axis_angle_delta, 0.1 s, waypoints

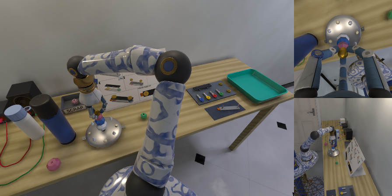R 437 -114 1041, 1 -1 -100, -99 -14 -1, 24, tips 0 -20 147, 17 10 147, -17 10 147. Base. Camera -10 86 1562, 43 -57 -70, -80 -60 0

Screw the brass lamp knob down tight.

position: 0.0 0.0 0.0; rotation: 0.01 0.00 -1.00 35.6; gripper: 0.6; thumb: 0.0 1.3 -0.6; index: -1.3 -0.7 -0.7; middle: 1.5 -0.9 -0.8
base: 0.0 0.0 0.0
